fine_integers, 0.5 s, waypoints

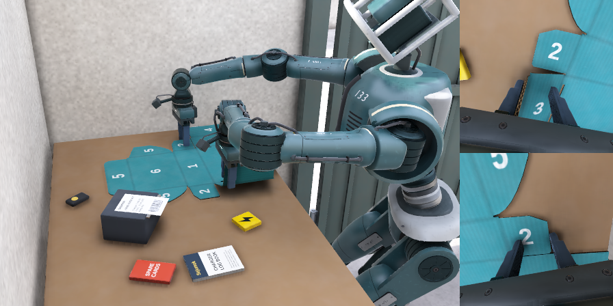R 640 -236 14, -3 6 -100, 48 -87 -7, 45. L 447 49 49, 4 -8 -100, 45 -89 9, 43. Base. Camera 273 1229 756, 13 -88 -47, -99 -15 1
63993,-23647,1425,-29772,-7635,177,4493,44681,4936,4866,29726,7140,366,4343,0,0,0

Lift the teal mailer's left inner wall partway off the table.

63978,-23634,1225,-29725,-7653,197,4493,42426,6002,4828,29699,7508,315,4956,-5,-5,0
